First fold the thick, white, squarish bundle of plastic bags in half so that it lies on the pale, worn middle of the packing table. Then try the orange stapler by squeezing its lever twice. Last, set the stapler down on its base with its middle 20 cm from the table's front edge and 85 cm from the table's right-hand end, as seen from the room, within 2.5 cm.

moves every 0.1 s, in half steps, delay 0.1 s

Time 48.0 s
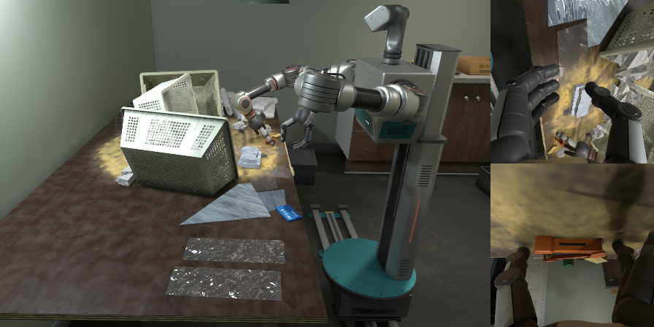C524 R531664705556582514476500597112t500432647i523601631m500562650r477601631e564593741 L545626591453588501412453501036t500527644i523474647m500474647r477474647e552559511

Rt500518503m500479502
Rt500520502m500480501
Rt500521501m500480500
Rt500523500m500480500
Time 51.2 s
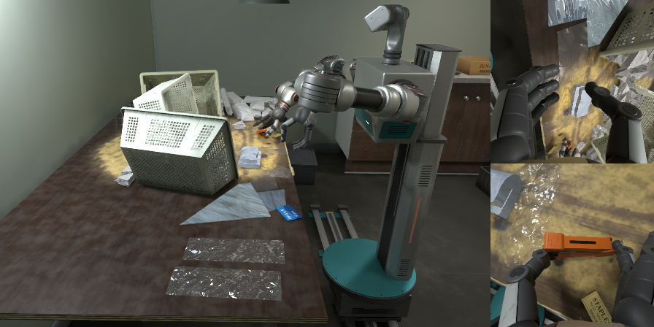C524 R528657704439572466461510591082t500465649i523601631m500564650r477601631e621585775 L545626591453588501412453501036t500527644i523474647m500474647r477474647e552559511

R500508500490498521500
R499506501494500514500
hold
R500500500
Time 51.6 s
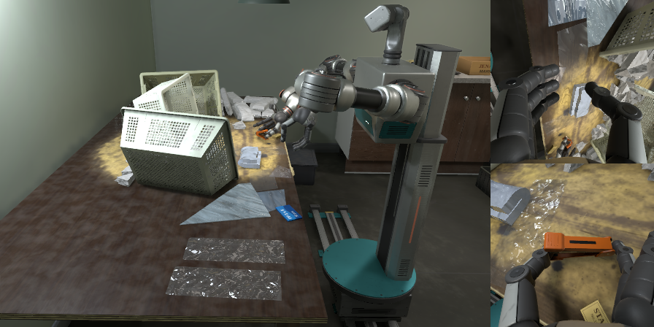C524 R527659704429558460458510590082t500465649i523601631m500564650r477601631e624586775 L545626591453588501412453501036t500527644i523474647m500474647r477474647e552559511

hold
hold
R500508500
R500516500
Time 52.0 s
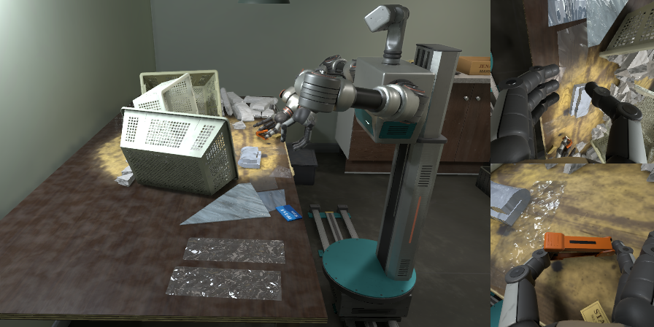C524 R527659704428557460458510590082t500465649i523601631m500564650r477601631e624586775 L545626591453588501412453501036t500527644i523474647m500474647r477474647e552559511

R500518500
R500516500
R500510500t500515494r500506494
Rt500517494r500506494
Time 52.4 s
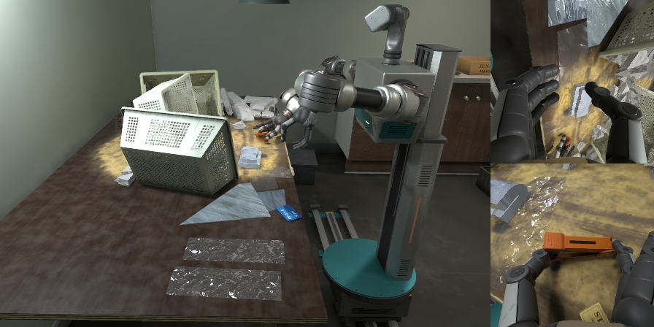C524 R527662704428557461458509590082t500465649i523601631m500564650r477602630e623587775 L545626591453588501412453501036t500527644i523474647m500474647r477474647e552559511

Rt500520494r500506494
Rt500527492
Rt500511497m500500501
Rt500488499m500496503
